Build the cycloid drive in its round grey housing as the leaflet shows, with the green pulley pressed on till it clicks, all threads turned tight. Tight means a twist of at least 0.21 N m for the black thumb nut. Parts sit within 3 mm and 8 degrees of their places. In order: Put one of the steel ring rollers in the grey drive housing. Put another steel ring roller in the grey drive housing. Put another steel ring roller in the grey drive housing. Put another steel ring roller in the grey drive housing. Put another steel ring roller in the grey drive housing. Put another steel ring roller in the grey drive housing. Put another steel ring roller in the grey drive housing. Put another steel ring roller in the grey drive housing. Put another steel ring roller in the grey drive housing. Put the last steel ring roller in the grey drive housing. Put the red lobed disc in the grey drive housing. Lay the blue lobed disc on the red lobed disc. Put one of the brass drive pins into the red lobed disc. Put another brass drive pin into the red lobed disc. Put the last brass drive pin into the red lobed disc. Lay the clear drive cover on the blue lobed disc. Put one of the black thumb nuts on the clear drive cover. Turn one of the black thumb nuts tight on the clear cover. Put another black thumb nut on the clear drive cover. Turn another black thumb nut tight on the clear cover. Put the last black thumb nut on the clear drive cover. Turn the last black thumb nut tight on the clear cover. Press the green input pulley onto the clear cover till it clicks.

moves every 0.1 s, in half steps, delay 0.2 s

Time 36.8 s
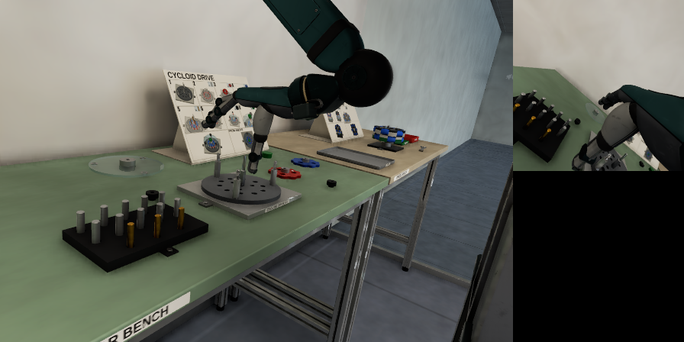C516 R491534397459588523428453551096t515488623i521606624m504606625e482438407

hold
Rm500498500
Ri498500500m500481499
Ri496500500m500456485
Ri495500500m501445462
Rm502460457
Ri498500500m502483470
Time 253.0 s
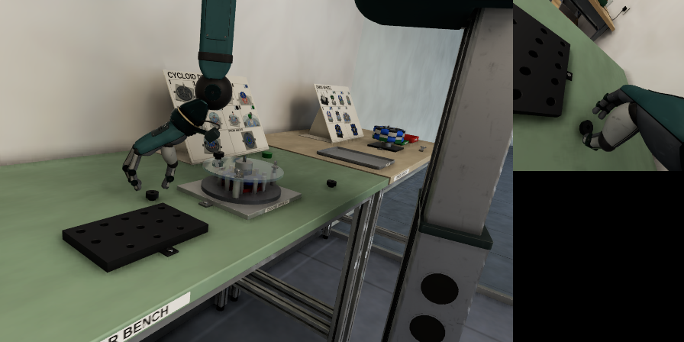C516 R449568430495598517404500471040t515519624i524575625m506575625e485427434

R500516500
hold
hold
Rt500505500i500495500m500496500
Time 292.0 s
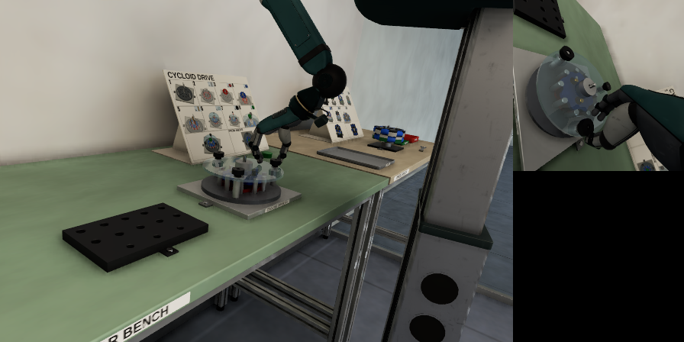C516 R512555466503596526400500509034t509520625i524569626m507570625e494431476

R519500462t509511499
R554500475t506513498
R543500510500512500500t501504499
R510500546500524502500t498499500
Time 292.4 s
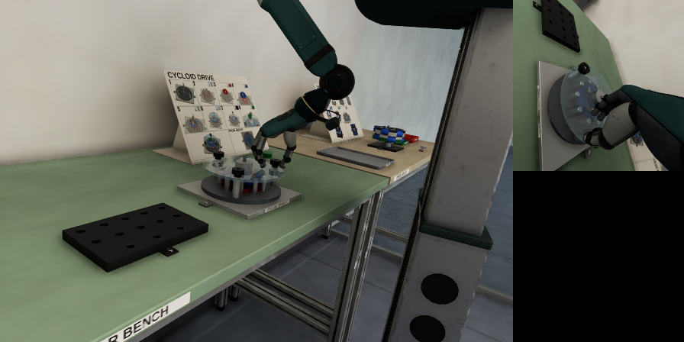C516 R514555458500596526400500499032t516522625i524569626m507570625e490434466

R506502561500530500500m499496500
R512502560500528498500m498492499
R481500536500510500500m499495499
R445500506500490500500i499493499m500499500
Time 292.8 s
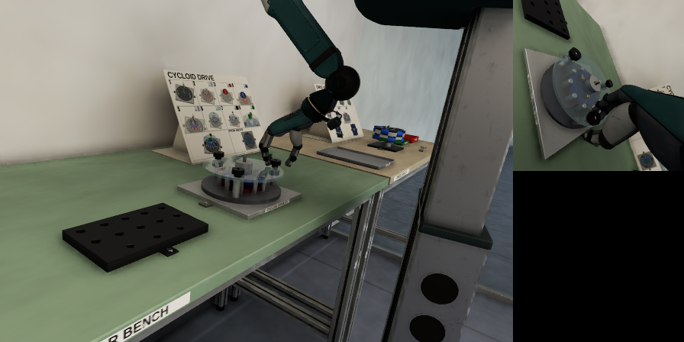C516 R519555464503597526401499513033t516525624i525575626m507572626e495436477

R457500478500482498500i500498499
R491500460500482498500m500501500
R498498457500482500500i500501500m500501500
R492498458500482502500t509508500
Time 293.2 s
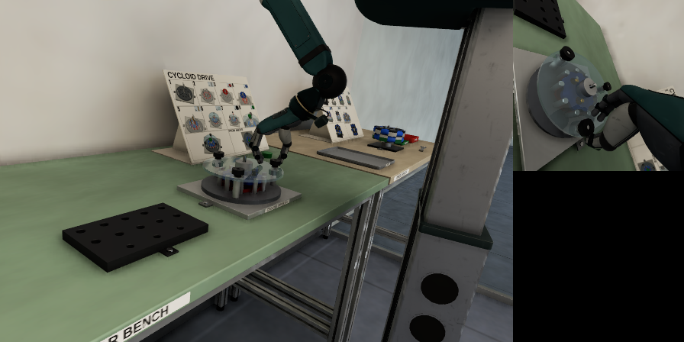C516 R512555466503597526400500509034t508519624i524568625m506568625e494431476

R521500463t508511499
R554502475t505513499
R541500510500512500500t501504499
R510500546500522500500t498499500
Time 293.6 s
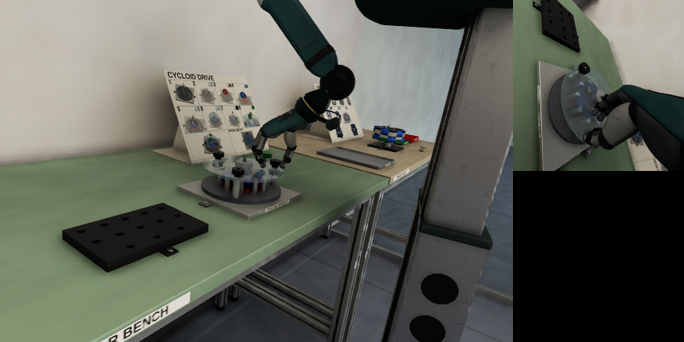C516 R516555457500597526400500499030t517524624i524569625m506569625e490434466

R505500563500530500500
R512502562500530500500m499492498
R481500538500510500500
R445500506500488498500i498493499m500499499
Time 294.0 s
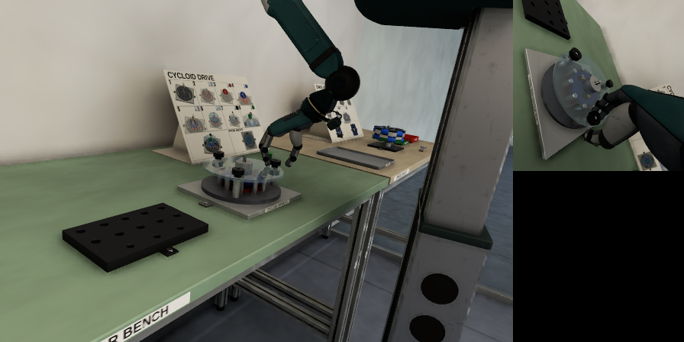C516 R519555466504597526401500516033t516525624i525575626m506571626e495436477

R457500476500482498500i499498500m500501500
R491500460500484500500
R498498457500482500500i500501500
R494498459500480500500t509507500i501501500
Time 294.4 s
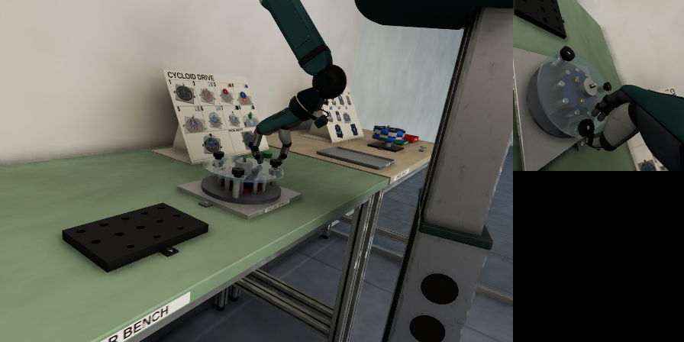C516 R512555466503597526400500509034t508519624i523568625m506569625e494431476

R522500461t513512500
R554500473500500500500t509514499
R543500512500512500500t502505499
R508500544502518502500t498498500i500501500m500501500
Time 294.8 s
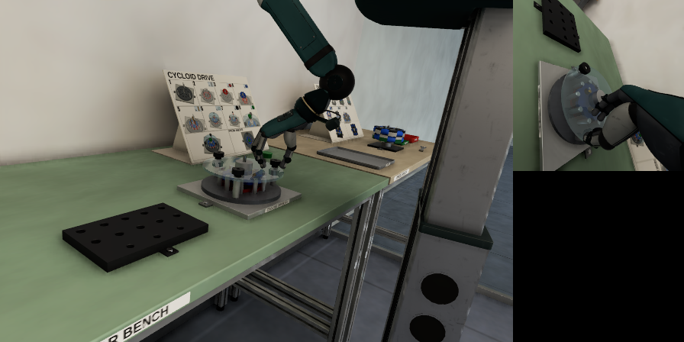C516 R516555457500596526400500499030t517524624i524569625m506569625e490434466

R487500537510500501500
R484502514522476499500m498493499
R490502499530464500500t499498500
R499502494530466502500t499499500m500499500
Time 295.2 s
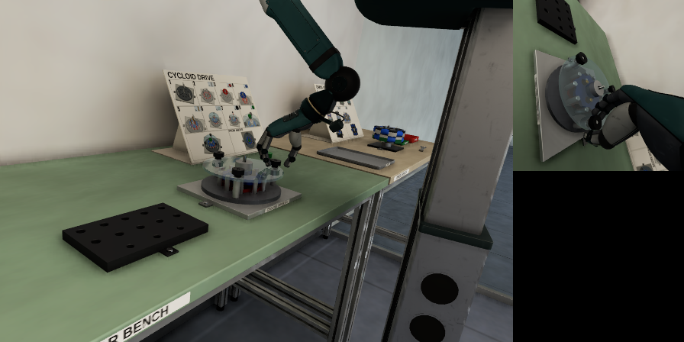C516 R517555463500595531400499501031t516524624i524570625m507571625e493437473

R502502498518478502500m500501500
hold
Rm500501500
R500502500500500500500
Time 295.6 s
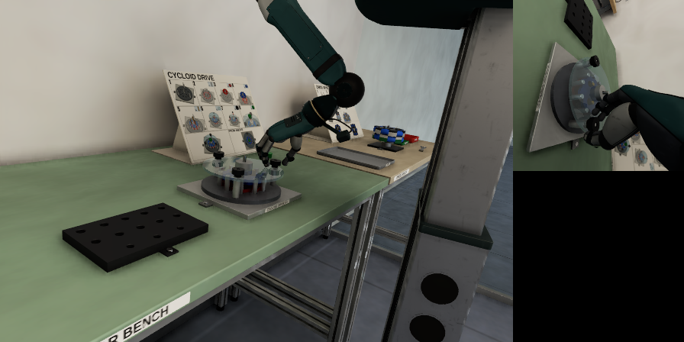C516 R516555463491588546402500481032t515523624i524570625m506570625e493441469

hold
hold
Rt500505500i500496500m500495500
hold
Ri500496500m500495500
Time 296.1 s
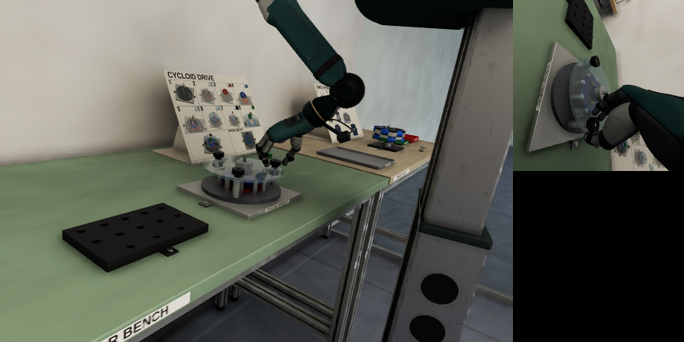C516 R516555463491588546402500480032t515523624i524570625m506571625e493442469

Rt500499500i500496500m500495500
Ri500496500m500495500
Ri500495500m501500500
Ri500495500
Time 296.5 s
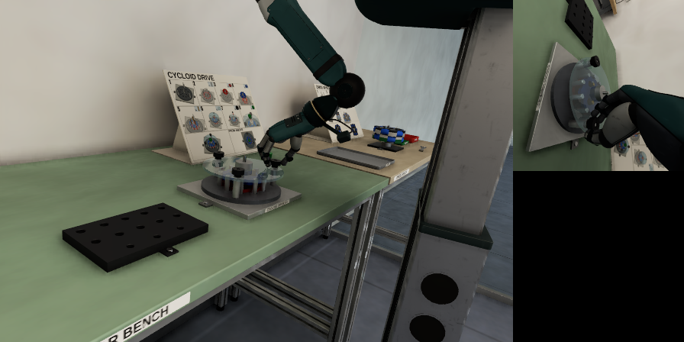C516 R516555463490588546402500480024t515526624i524565625m506564626e493442469

Ri500495500
Rt500506499i500497499m499496499
Rt501518495i499492497m499490496
Rt503528490i498487495m499486494
Rt503529489i498485494m499485493
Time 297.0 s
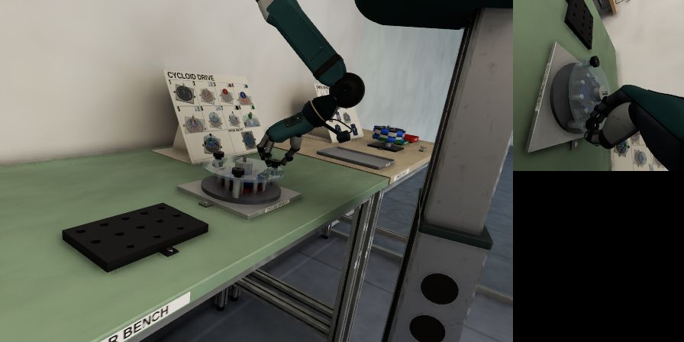C516 R516555463490588546402500480022t515526624i524563626m506564625e492441469

R500500502498504500500t502529489
R500500502492508499500
R497500504486516498500
R497500506478526497500
R497498508474532498500t502525491i498488496m500486495
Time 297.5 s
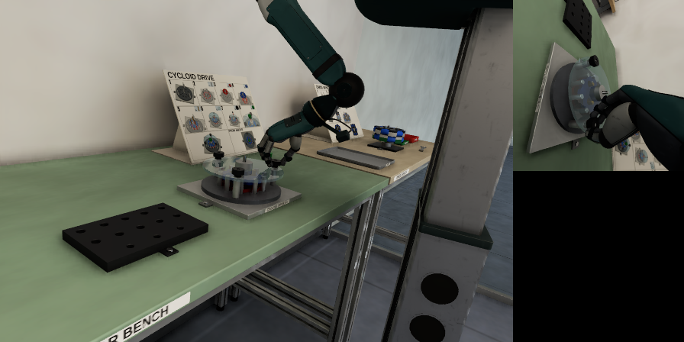C516 R516555463492589544401500483018t516529624i524562625m506563625e493441469

R499498508472536500500t504528489i497486495m500485494
R499498508471538502500
R501498508473540504500i497487495
R501500508475540505500
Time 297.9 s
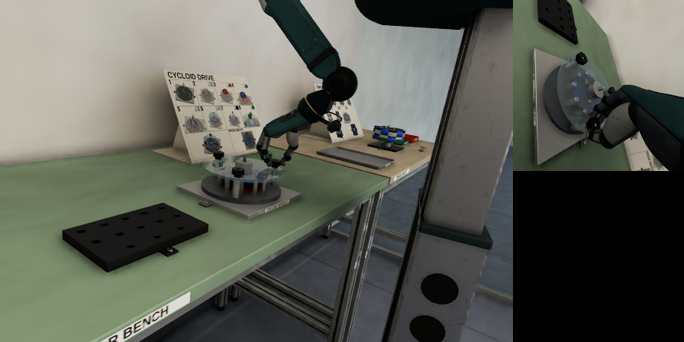C516 R516555463500595531400500501018t513529624i524561625m506563625e493435473

R501500508475540507500
R503500508475542509500
R505500509476542511500t508529489m498484493
R505500507478540513500
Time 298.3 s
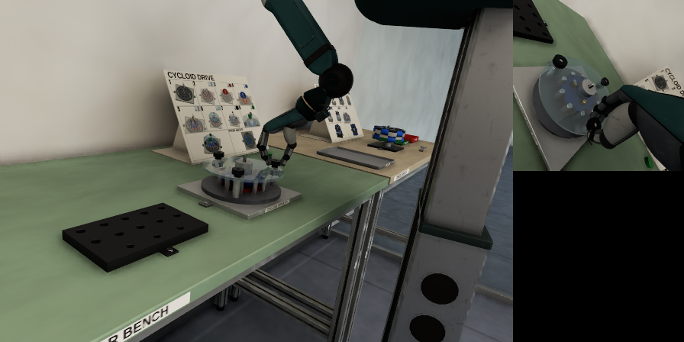C516 R516555463503600509406500533018t511529623i524560625m507563625e494432477

R505500507478540513500t511528489m499484493
R505500507480540515500
R507500507479540517500
R507500507481540520500t513527490i496487495
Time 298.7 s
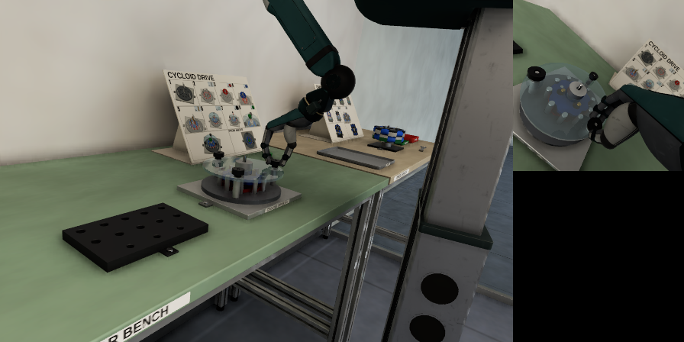C516 R516555463494600493419500559016t509530623i525560625m505563625e496434480

R507502507481540522500
R507502505485534520500
R506502503490524515500t514527489i497484494
R504502501493514509500
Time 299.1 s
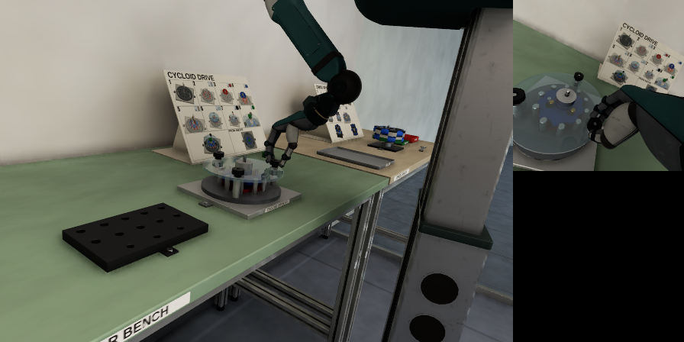C516 R516555464477596483439500579017t509530623i524562625m506563625e499439483

Rt516527489
hold
hold
Rt509514496i499491497m500492497
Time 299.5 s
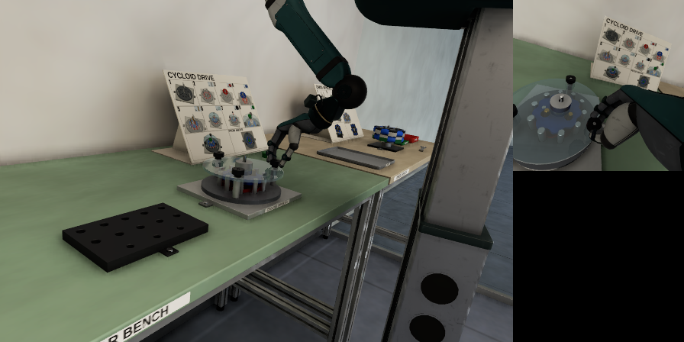C516 R517555464468593481447500585017t509531623i524562625m506563625e500443483

Rt499500500i500499500m500499500
Rt500498500i500502500m500502500
Rt501496500i499504500m500504500
Rt503492501i500509500m500508500
Rt506491501i500510499m500509499
R500500502500500500500t505495501i500506500m500508500
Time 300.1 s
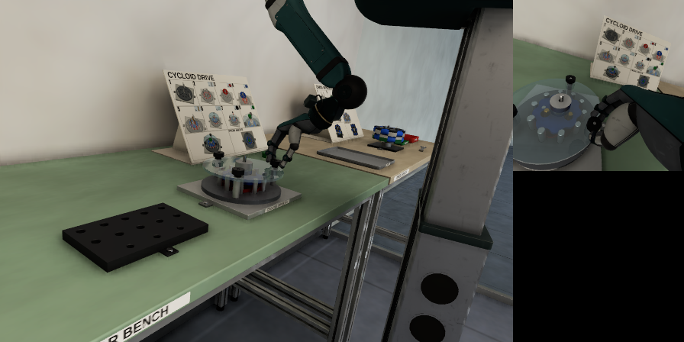C516 R517555464468593481448500585024t509527623i524566626m506566625e500443484

Ri500501500m500504500
Rm500499500
R500498500t501501500m500498500
hold
hold
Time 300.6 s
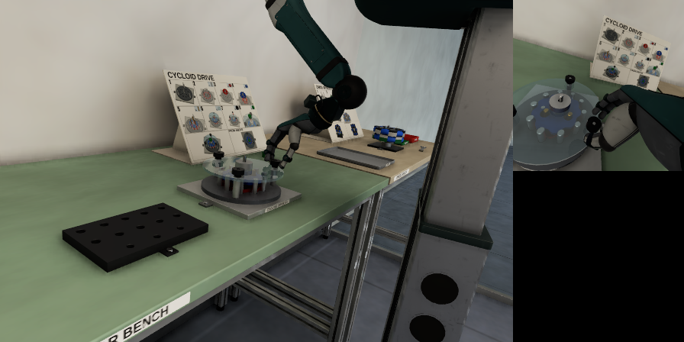C516 R517555464468593481448500585038t514521624i524573625m506574625e500443484

hold
hold
R500484500t501491500i500509500m500508500
R501470506500502500500
R500470532503508496500
